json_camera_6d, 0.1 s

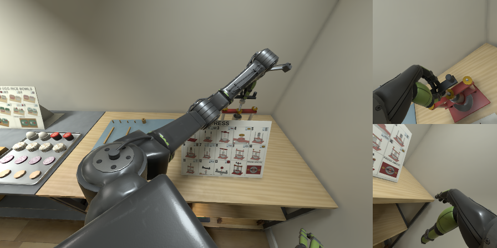R 354 405 409, 46 35 82, 64 -77 -3, 96, tips 15 -12 123, 21 106 124, 4 106 125, -13 107 122, -28 104 102. L 306 -152 658, 1 75 67, -5 67 -74, 17, tips 15 -30 124, 24 -62 125, 7 -62 124, -10 -43 56, -22 -42 51. Base. Head 51 43. Camera 647, 0 -74 -68
{"right": {"position": [0.354, 0.405, 0.409], "rotation": [-0.615, -0.539, 0.576, 0.642, -0.766, -0.031], "gripper": 0.096, "thumb": [0.015, -0.012, 0.123], "index": [0.021, 0.106, 0.124], "middle": [0.004, 0.106, 0.125], "ring": [-0.013, 0.107, 0.122], "little": [-0.028, 0.104, 0.102]}, "left": {"position": [0.306, -0.152, 0.658], "rotation": [0.999, 0.026, -0.040, -0.047, 0.667, -0.744], "gripper": 0.017, "thumb": [0.015, -0.030, 0.124], "index": [0.024, -0.062, 0.125], "middle": [0.007, -0.062, 0.124], "ring": [-0.010, -0.043, 0.056], "little": [-0.022, -0.042, 0.051]}, "base": [0.000, 0.000, 0.000], "head": [0.895, 0.742]}

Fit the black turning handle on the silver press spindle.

{"right": {"position": [0.354, 0.405, 0.409], "rotation": [-0.615, -0.538, 0.577, 0.642, -0.766, -0.031], "gripper": 0.096, "thumb": [0.015, -0.012, 0.123], "index": [0.021, 0.106, 0.124], "middle": [0.004, 0.106, 0.125], "ring": [-0.013, 0.107, 0.122], "little": [-0.028, 0.104, 0.102]}, "left": {"position": [0.306, -0.148, 0.661], "rotation": [0.999, 0.026, -0.040, -0.047, 0.667, -0.744], "gripper": 0.002, "thumb": [0.016, -0.047, 0.119], "index": [0.022, -0.053, 0.123], "middle": [0.006, -0.054, 0.121], "ring": [-0.010, -0.043, 0.056], "little": [-0.021, -0.042, 0.051]}, "base": [0.000, 0.000, 0.000], "head": [0.892, 0.741]}
